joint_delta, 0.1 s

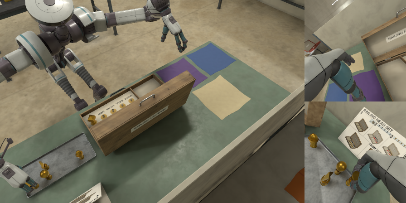R joints -25 92 63 95 90 -55 2, 710 -640 71, 1 0 -100, 100 9 1, 21, tips 21 32 153, 29 75 154, 5 73 154. L joints 120 60 -47 104 71 -98 35, 752 369 308, 0 0 -100, -100 0 0, 119, tips 22 14 152, 30 -130 154, 6 -130 154. Torso joints 279. Base. Camera 1358 -429 1056, -43 43 -79, 74 67 -4

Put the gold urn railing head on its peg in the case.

R517501508499503476500485t500510498i500493498m500498499 L500501501501501500500500 B500500500
